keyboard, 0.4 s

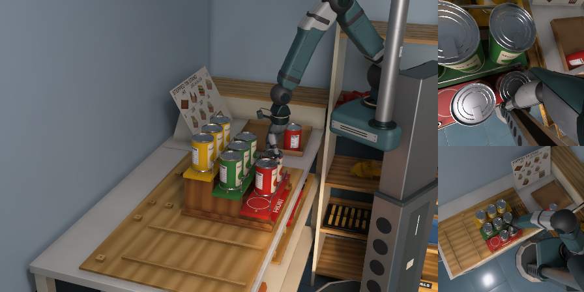R 210 807 1677, 14 80 -59, -19 60 78, 86, tips 17 31 127, 24 130 111, 4 134 118. Base. Camera 969, 0 41 91, 100 -1 0

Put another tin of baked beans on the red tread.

> z10 thumb 3 -55 8 index 3 16 -12 middle 0 11 -7
